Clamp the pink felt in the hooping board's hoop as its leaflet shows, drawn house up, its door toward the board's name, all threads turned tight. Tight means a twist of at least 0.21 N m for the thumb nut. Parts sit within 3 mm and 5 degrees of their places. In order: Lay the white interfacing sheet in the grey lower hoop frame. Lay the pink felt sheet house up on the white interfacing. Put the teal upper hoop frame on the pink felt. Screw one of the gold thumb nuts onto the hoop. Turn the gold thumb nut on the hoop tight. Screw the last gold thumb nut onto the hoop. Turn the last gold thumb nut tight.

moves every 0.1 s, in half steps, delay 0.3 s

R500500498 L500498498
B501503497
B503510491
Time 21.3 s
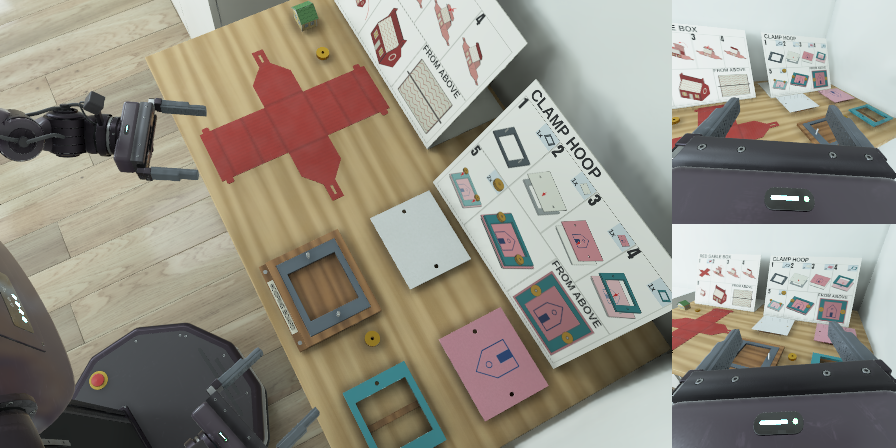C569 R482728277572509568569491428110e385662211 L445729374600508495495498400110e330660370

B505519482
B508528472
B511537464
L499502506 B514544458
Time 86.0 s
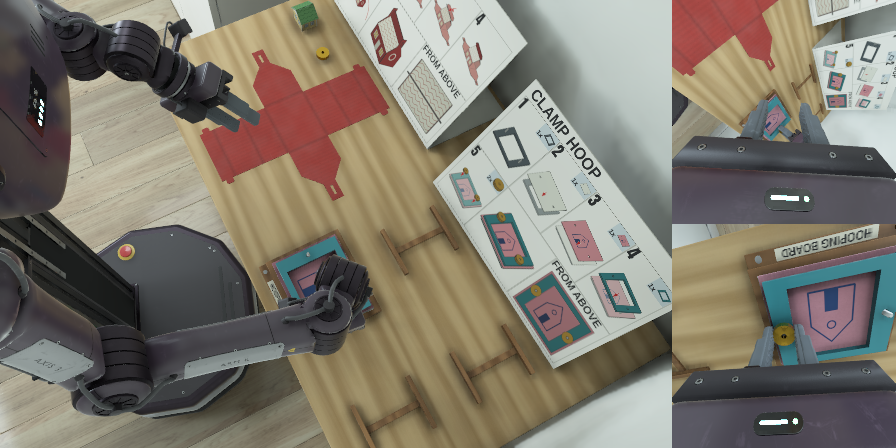C569 R502775311500600500488500599025e426695278 L464723379565576491575435488039e353679430

R498498500500610500500
R498498500500608500500
R498498502500608500500
R498498502500608500500
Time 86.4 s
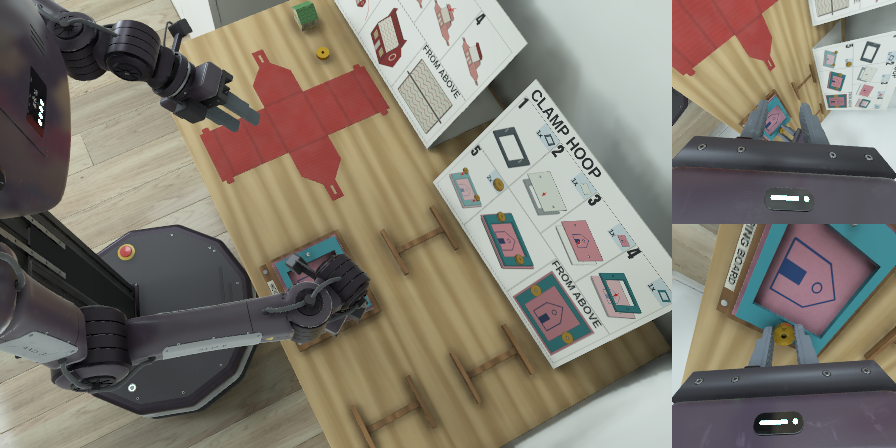C569 R502775311500600500567500575025e419697285 L464723379565576491575435488039e353679430

R498498500500608500500
R498498500500608500500e500500522
R498498500500610500500
R498498500500610500500
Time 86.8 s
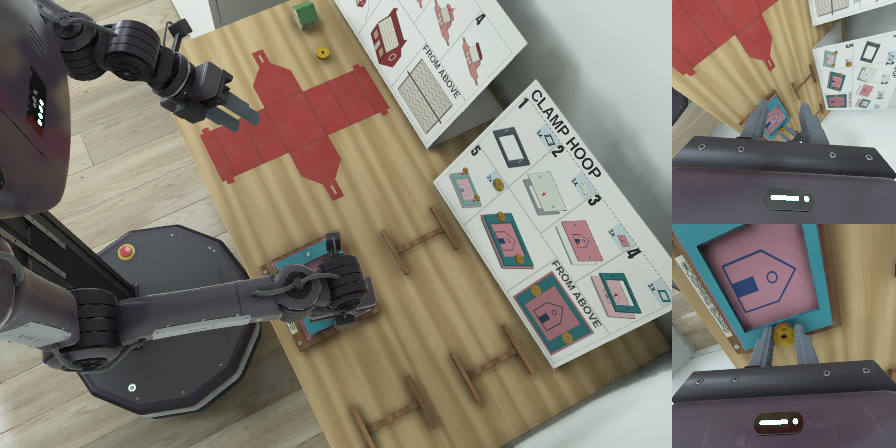C569 R502775311500600500600500500025e416698291 L464723379565576491575435488039e353679430

R498498500500608500500
R498498500500608500500
R498498500500608500500e514494532
R498498500500600500512e512496522
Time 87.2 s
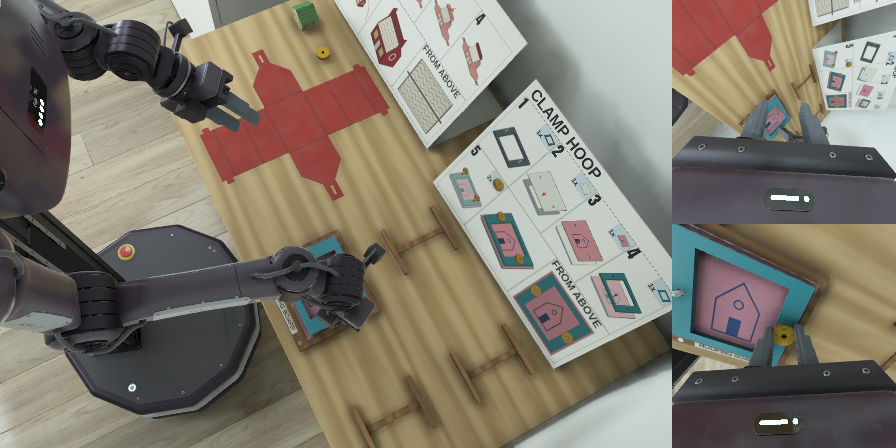C569 R502775311500600500566500425025e416697298 L464723379565576491575435488039e353679430

R498498500500562500500
hold
R500498500
R502498500500490500500
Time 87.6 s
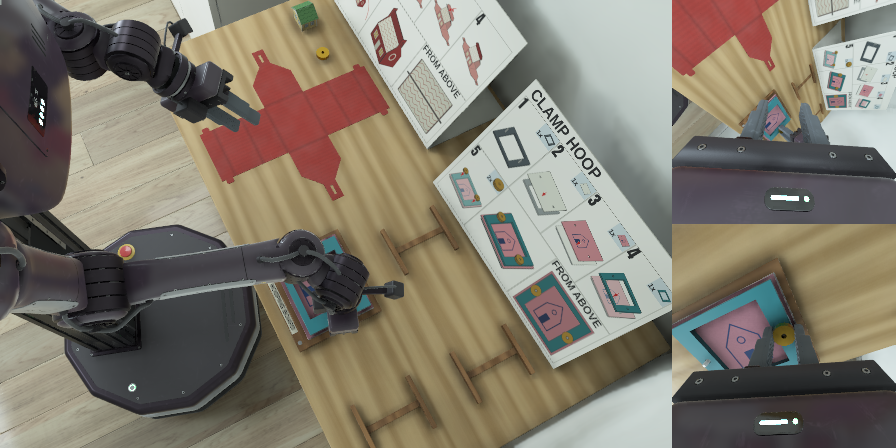C569 R502775311500600500503500400030e418696303 L464723379565576491575435488039e353679430

R502500500500450500500
R502500500500408500500e490506463
R500498498502390500500
R497498496502386500500
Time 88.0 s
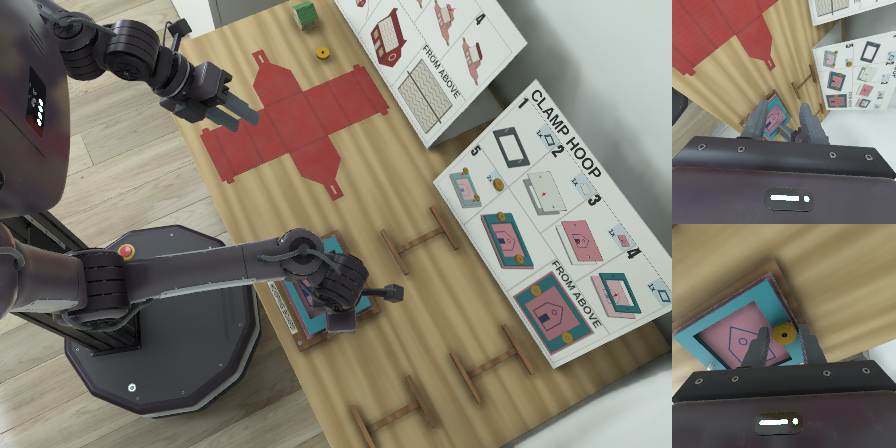C569 R502775311500600500518500402037e418696302 L464723379565576490575435488039e353679430

R498498498502386500500
R498498500500386500500
R498498500500388500500
R498500500502388500500
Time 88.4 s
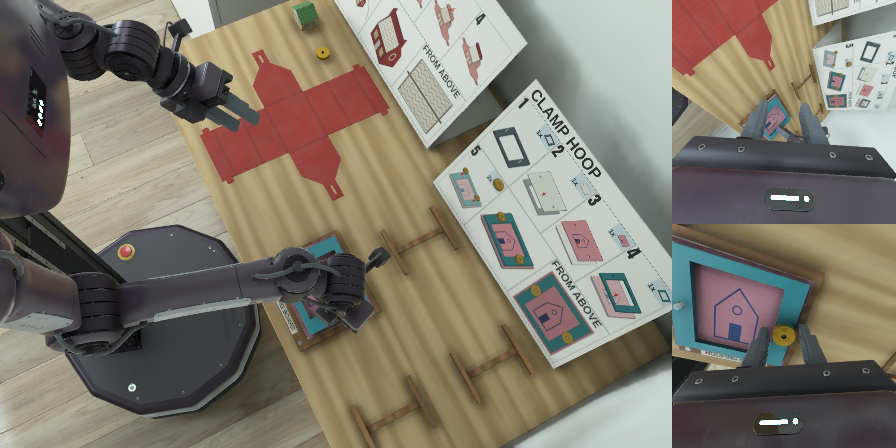C569 R502775311500600500586500450037e416697294 L464723379565576491575435488039e353679430

R500500498502388500500
R500498498502388500500e519498470
R498498500500388500500
R498498498500388500500
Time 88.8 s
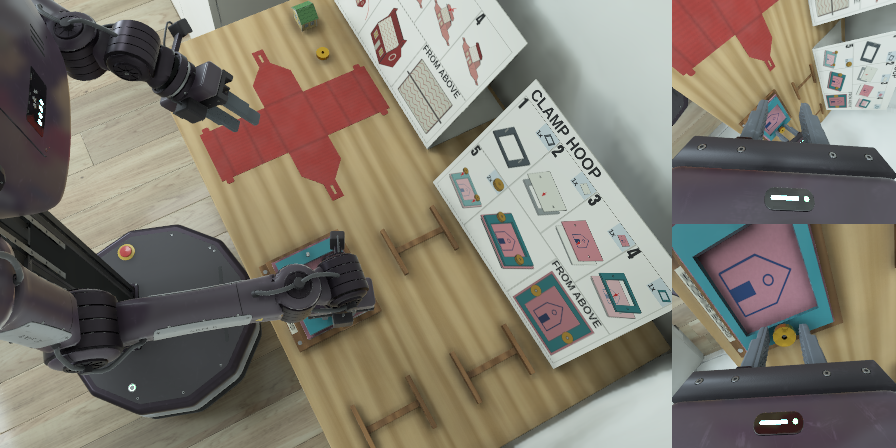C569 R502775311500600500594500534037e417698288 L464723379565576491575435488039e353679430

R500498500502388502500
R498498500500388502500
R498498500500388500500
R498498498500388500500e547482464
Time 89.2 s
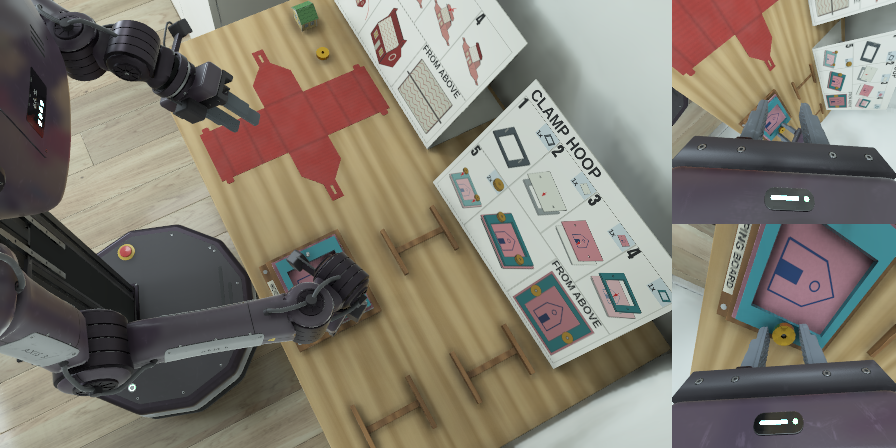C569 R502775311500600500534500594037e423696281 L464723379565576491575435488039e353679430

R498500498500388502500
R500498498500388502500
R498498500502388500500
R498498500502388500500
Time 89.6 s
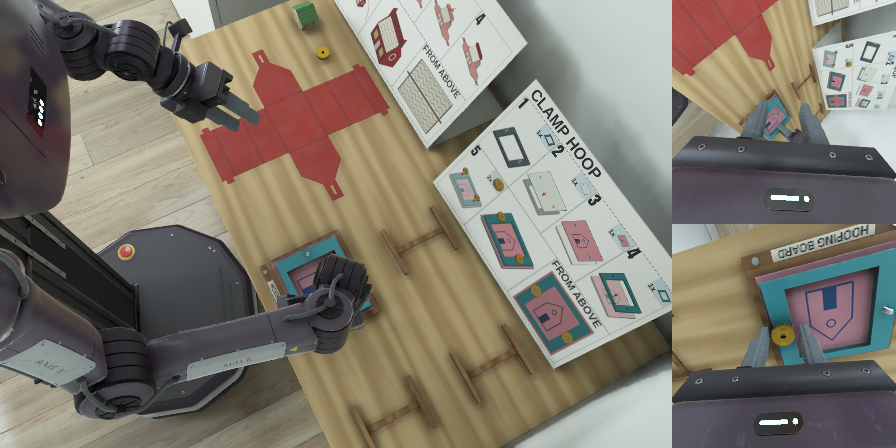C569 R502775311500600499450501587037e432693273 L464723379565576491575435488039e353679430

R498498500500388500500
R500498500500388500500
R498498500500388500500
R498498500500386500500
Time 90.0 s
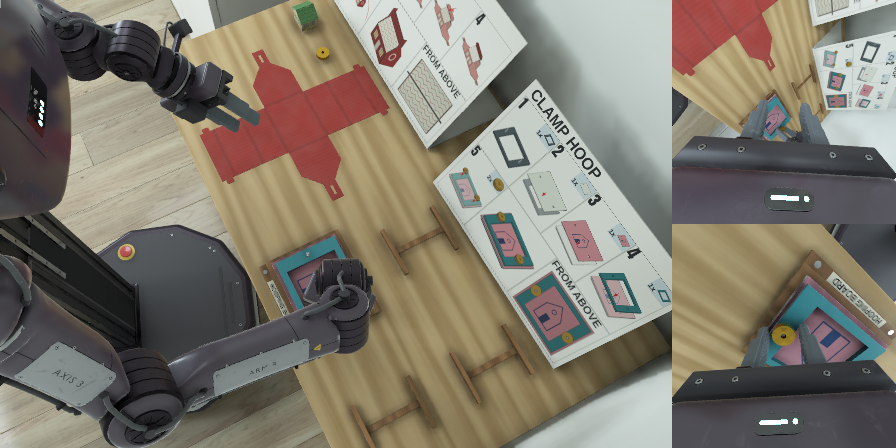C569 R502775311500600500402500517037e441687266 L464723379565576491575435488039e353679430

R498498500500388500500
R498498498500388500500
R498498498500388500500
R498498500500386500500
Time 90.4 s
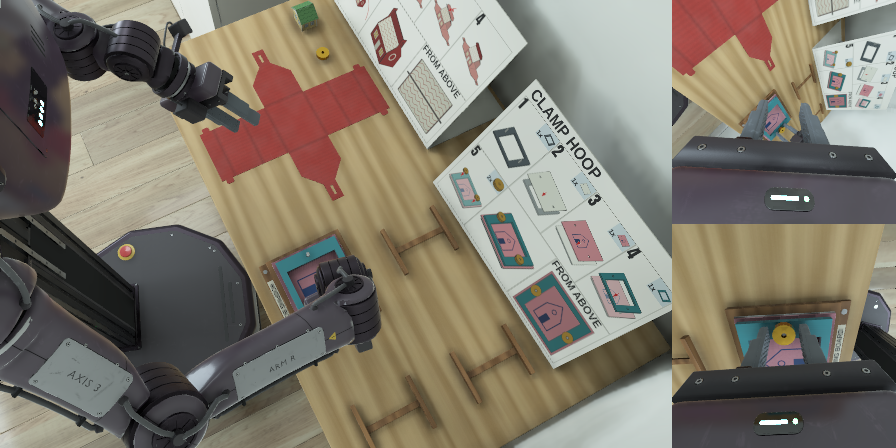C569 R502775311500600500423500436037e449681262 L464723379565576491575435488039e353679430

R500498502500386500500
R500498502500396500463
R498498498500436500500
R498498498500478500500
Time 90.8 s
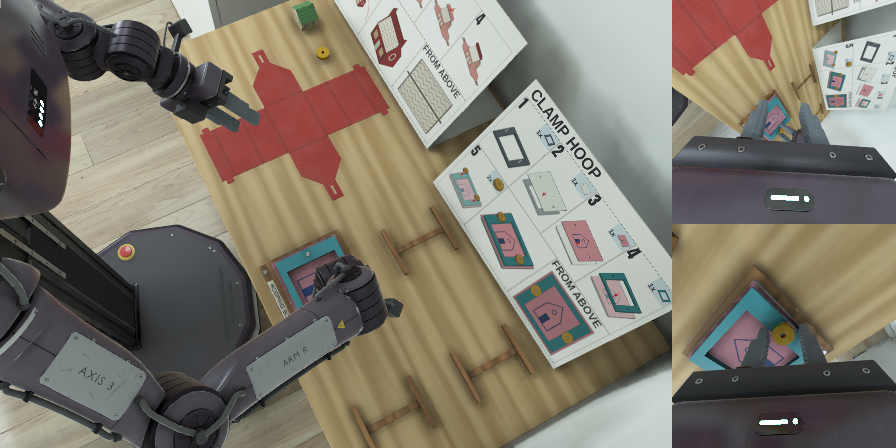C569 R502775311500600500500500400037e455675260 L464723379565576491575435488039e353679430

hold
hold
hold
hold
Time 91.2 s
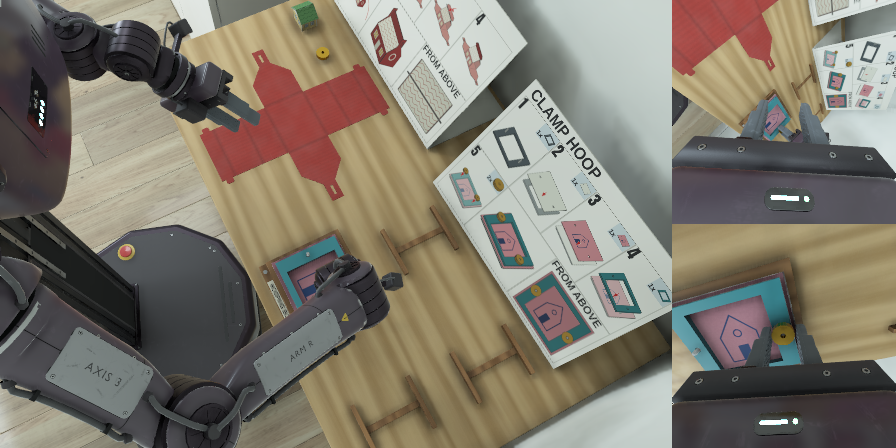C569 R502775311500600500528500404027e457673260 L464723379565576491575435488039e353679430

hold
R498498502500550500500
R498498502500598500500e475526506
R496498501500612500500
R498498498500614500500
R498498500500614500500
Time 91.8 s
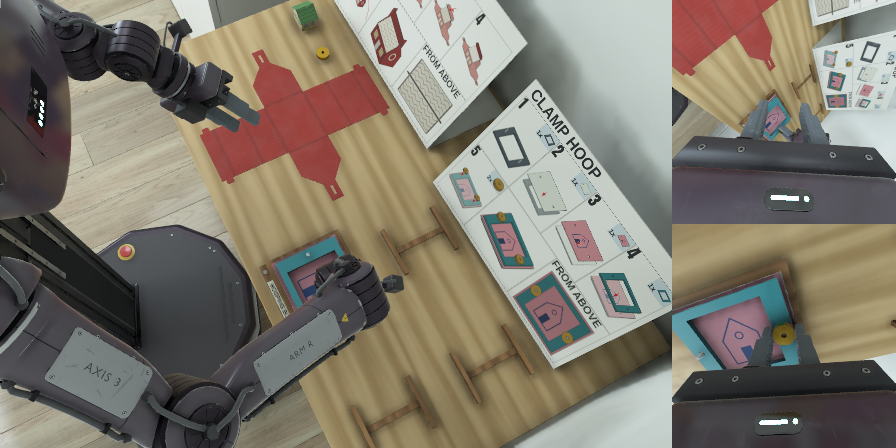C569 R502775311500600500502500400027e454676260 L464723379565576491575435488039e353679430

R498498500500614500500
R498498500500614498500
R498498500500614498500
R498498500500614500500
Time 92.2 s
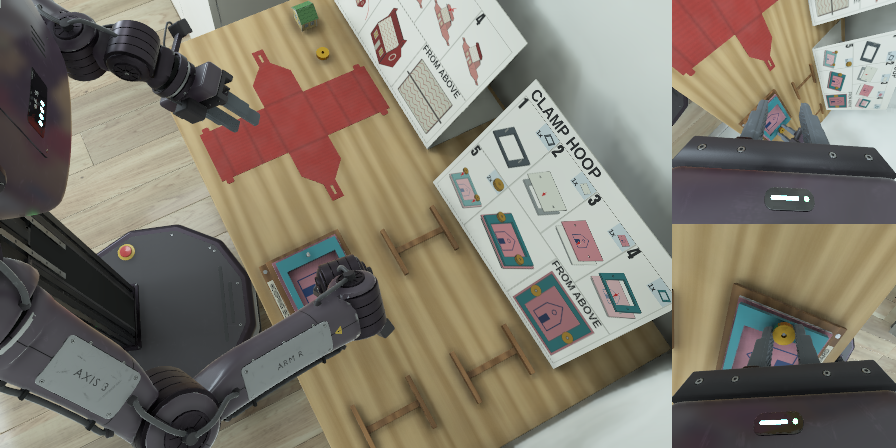C569 R502775311500600500433500426027e450680262 L464723379565576491575435488039e353679430

R498498500500614500500e462528529
R498498500500614500500
R498498500500614500500
R498498500500614500500
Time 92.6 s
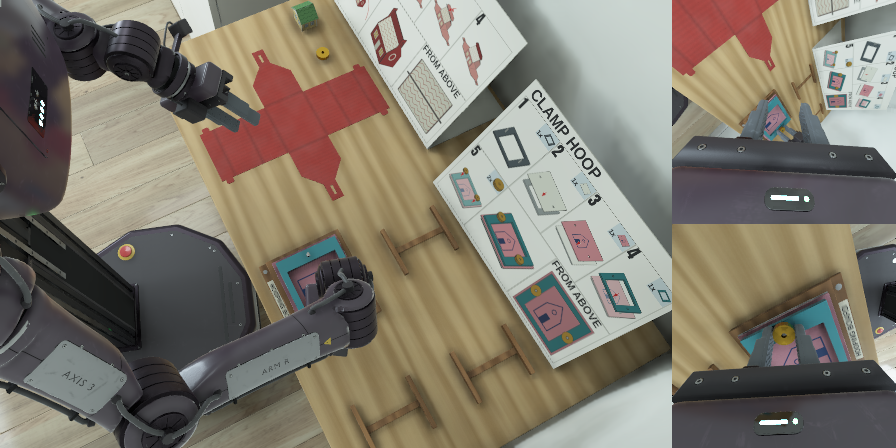C569 R502775311500600500401500516027e440687267 L464723379565576491575435488039e353679430

R498498500500614500500
R498500500500614500500
R498498500500614500500
R496498501500614500500
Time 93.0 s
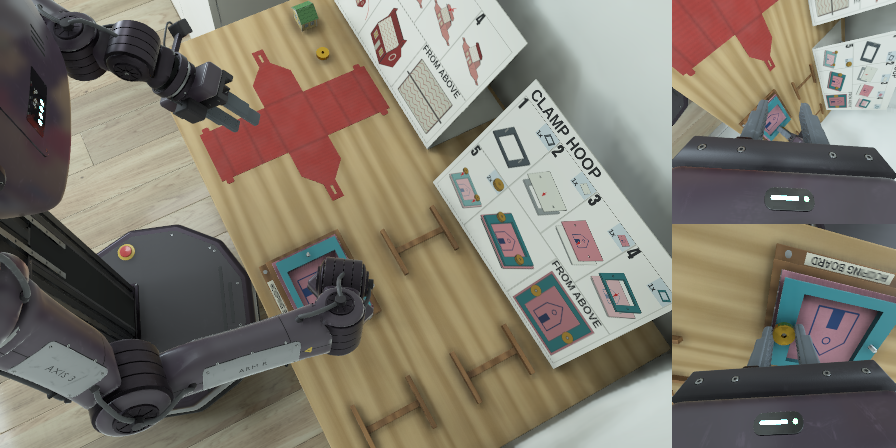C569 R502775311500600500449500586027e431693274 L464723379565576491575435488039e353679430

R498498500500614500500
R498498500500612500500
R498498500500612500500
R498498500498614500500
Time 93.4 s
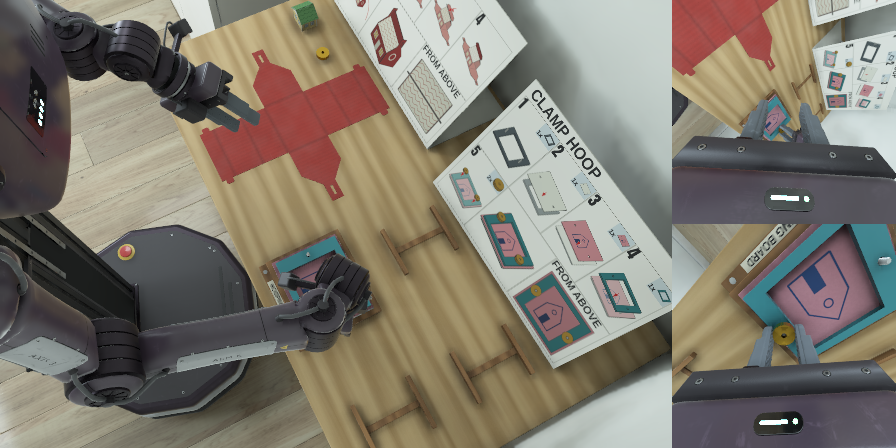C569 R502775311500600500535500594027e422696282 L464723379565576491575435488039e353679430

R498498502498614500500
R498498502498614500500
R498498500500612498500
R498498500500612500500e497500521
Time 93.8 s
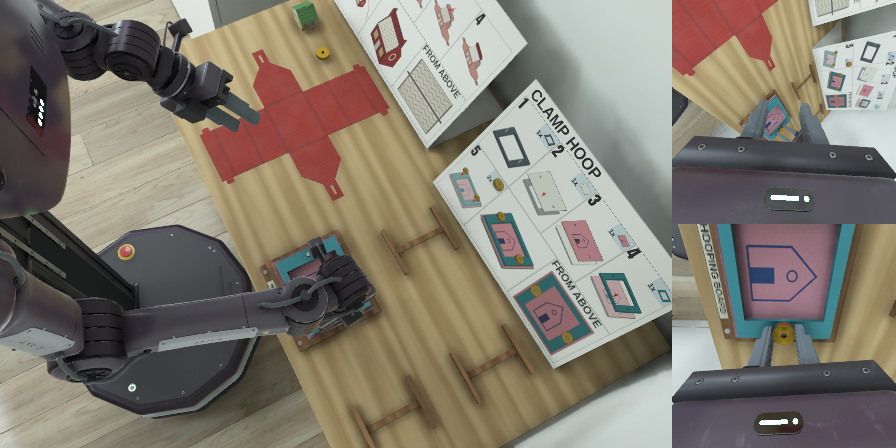C569 R502775311500600500594500533027e417697289 L464723379565576491575435488039e353679430

R498498500498614500500
R498498500498614500500
R498498500500614500500
R498498500500614500500
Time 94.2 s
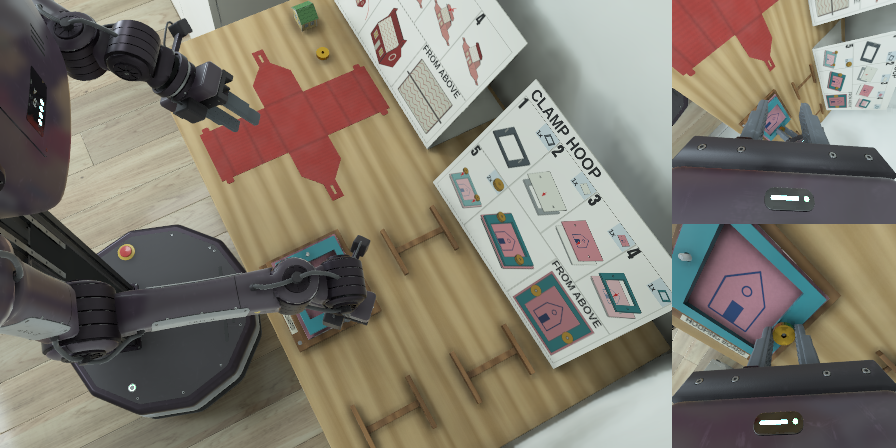C569 R502775311500600500586500449027e416697294 L464723379565576491575435488039e353679430

R498498500500604500510
R498498500500564500500
R500498500500522500500
hold
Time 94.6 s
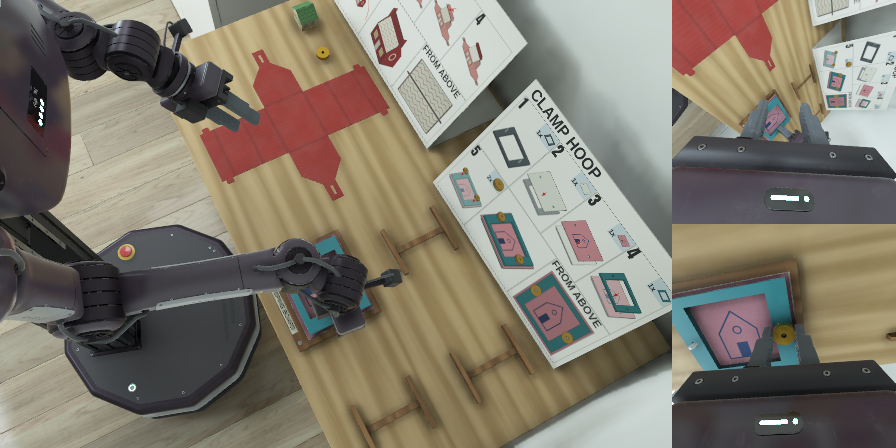C569 R502775311500600500515500401027e418696302 L464723379565576491575435488039e353679430

hold
hold
R500498500500490500500
R500498500500452500500e494506475
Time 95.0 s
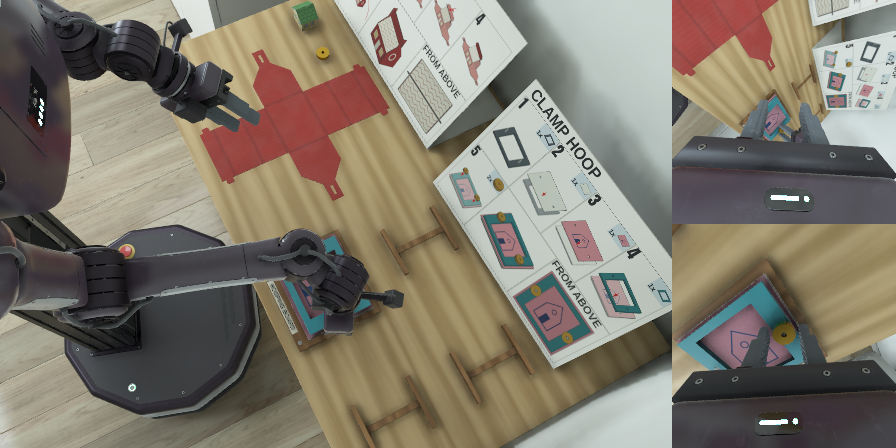C569 R501775311500600500496500400037e418696304 L464723379565576490575435488039e353679430

R500498498500410498500
R498500498500390498500
R498498500500388500500
R500498500500388500500
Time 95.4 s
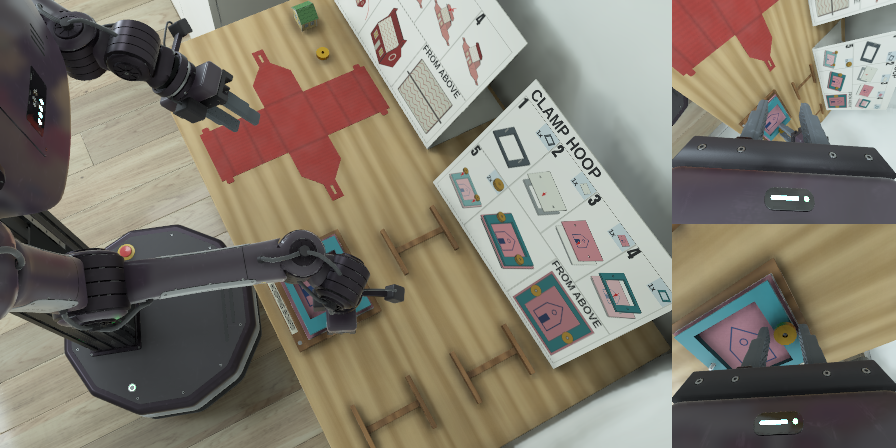C569 R502775311500600500522500402037e417697299 L464723379565576490575435488039e353679430

R500500498502388500500
R498500498502390500500
R498498500500390500500
R498498500500390500500e515498471
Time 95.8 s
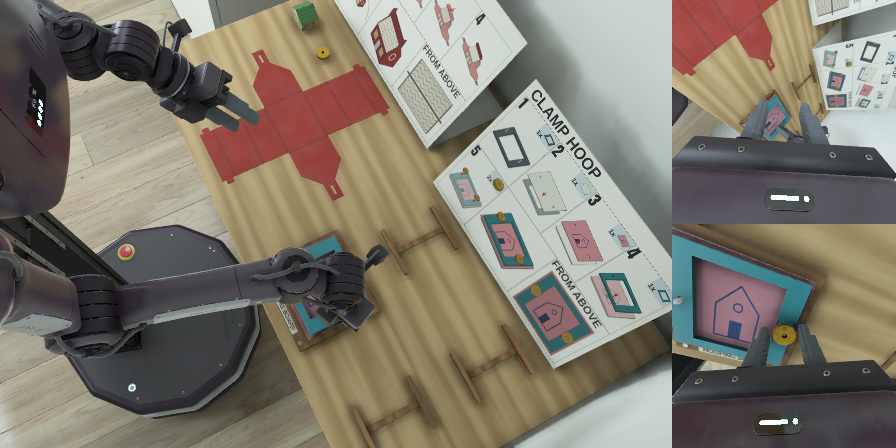C569 R502775311500600499589500453037e416698292 L464723379565576490575435488039e353679430

R500498500502388502500
R500498498502388502500
R498498498500390500500
R498498500500390500500
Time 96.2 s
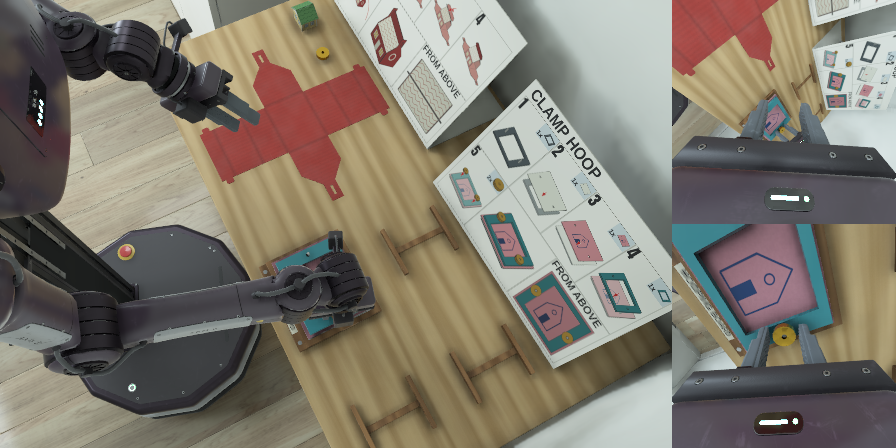C569 R502775311500600499593500536037e418697286 L464723379565576490575435488039e353679430

R498498500502390500500e537490469
R500498500502390500500
R498500498500390502500
R498500500500390502500
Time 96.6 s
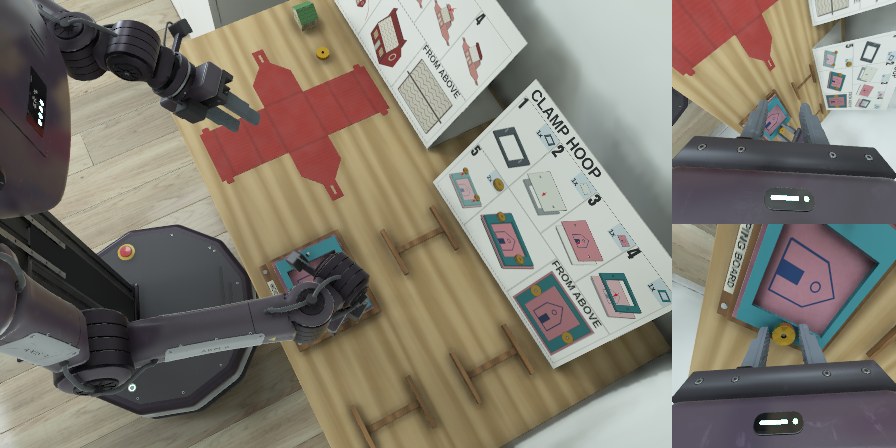C569 R502775311500600500533500594037e424696280 L464723379565576491575435488039e353679430

R500498500500390500500
R498498498500388500500
R496498499500388500500
R498498500500390500500
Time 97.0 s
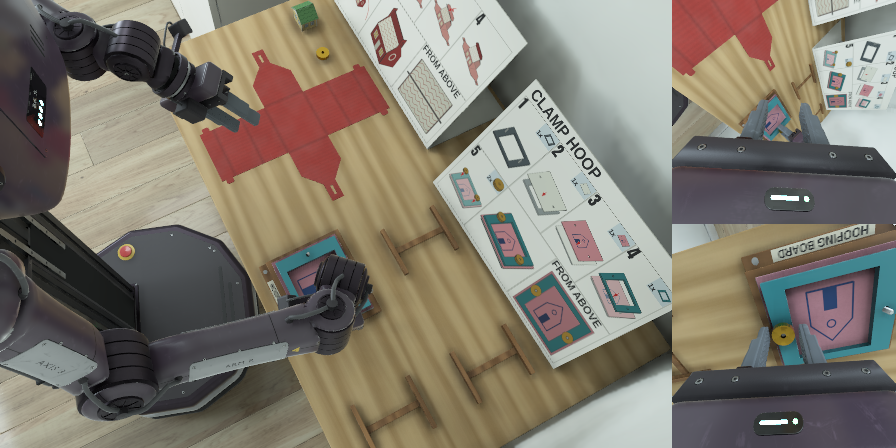C569 R502775311500600500460500592037e431693274 L464723379565576491575435488039e353679430

R500498500500390502500
R500498500500390502500
R498498500500390500500
R496498501502390500500
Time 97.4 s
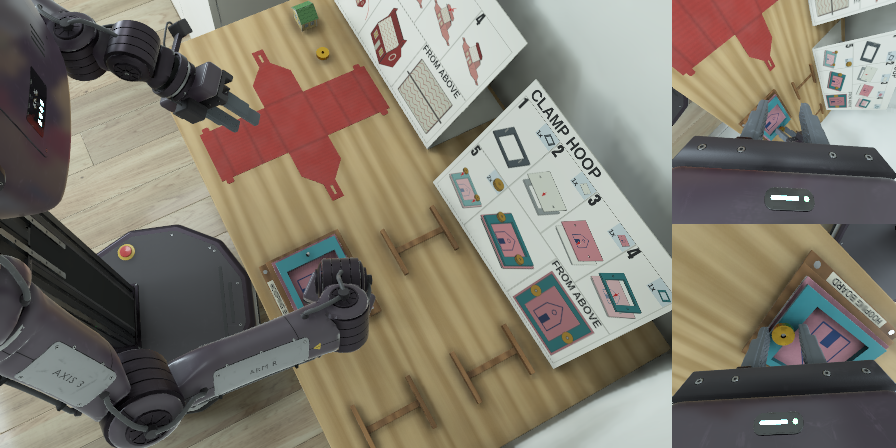C569 R502775311500600500402500518037e442686266 L464723379565576491575435488039e353679430

R498496500502388500500
R500496500500388500500
R500498500500396500463
R498500498500438500500
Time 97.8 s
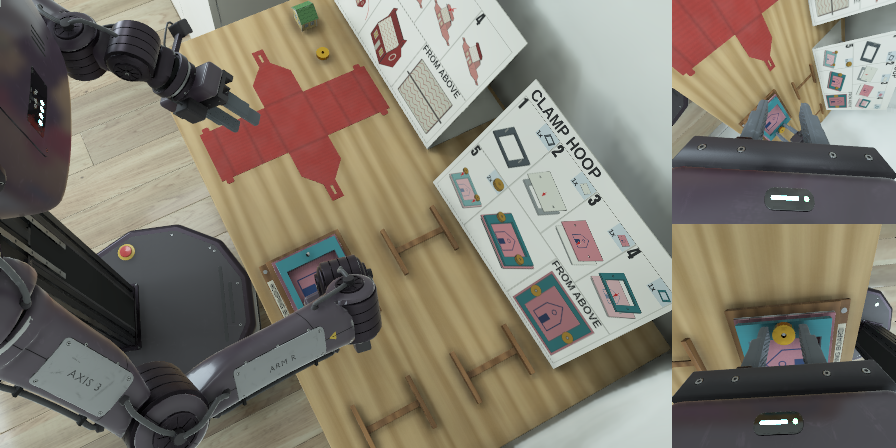C569 R502775311500600500415500447037e448682262 L464723379565576491575435488039e353679430

R498498500500480500500
hold
R498498500
hold
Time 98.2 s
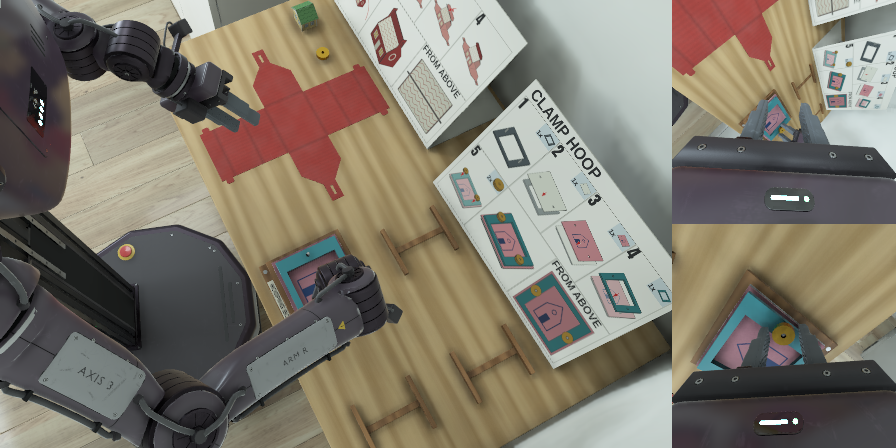C569 R502775311500600500471500404027e453677261 L464723379565576491575435488039e353679430

hold
hold
R498498500500548500500
R498498500500594500500
R498498500500608500500
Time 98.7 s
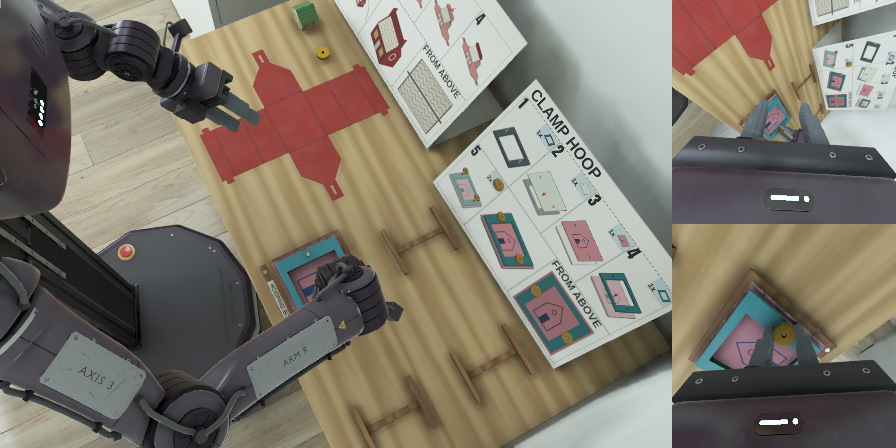C569 R502775311500600500471500404025e453677261 L464723379565576491575435488039e353679430

R498498500500610500500e468530516
R498498500500610500500
R498498500500610500500
R498498500500610500500
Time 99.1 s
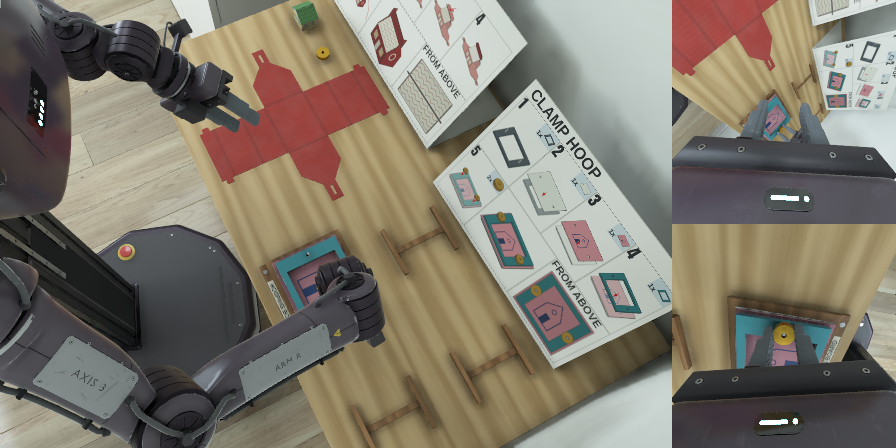C569 R502775311500600500412500452025e447682263 L464723379565576491575435488039e353679430

R498498500500610500500
R498498500500610500500
R498498500500610500500
R498498500500610500500
